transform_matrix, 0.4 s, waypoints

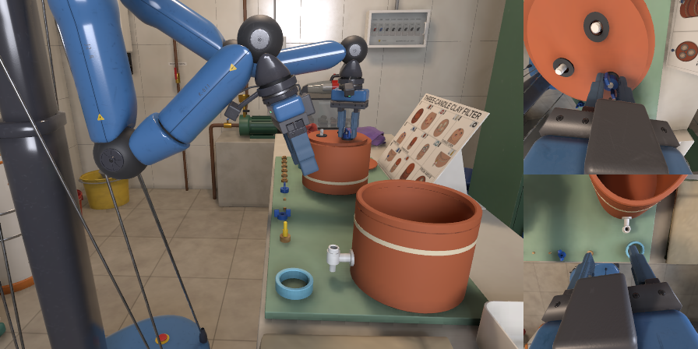R 426 -301 1027, 34 -7 -94, -9 -100 4, 62. L 672 34 993, 1 0 -100, 78 -62 0, 25. Base. Camera 216 -897 1223, 20 92 -33, 98 -22 -1
right matrix: 0.935 -0.090 0.343 0.426 -0.072 -0.995 -0.067 -0.301 0.347 0.038 -0.937 1.027; gripper: 0.062
left matrix: 0.625 0.781 0.006 0.672 0.781 -0.625 0.001 0.034 0.004 0.005 -1.000 0.993; gripper: 0.025
base: 0.000 0.000 0.000

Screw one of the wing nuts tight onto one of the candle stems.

right matrix: 0.935 -0.090 0.343 0.426 -0.072 -0.995 -0.067 -0.301 0.348 0.038 -0.937 1.027
left matrix: 0.999 0.050 -0.001 0.670 0.050 -0.999 -0.006 0.034 -0.002 0.005 -1.000 0.992; gripper: 0.019
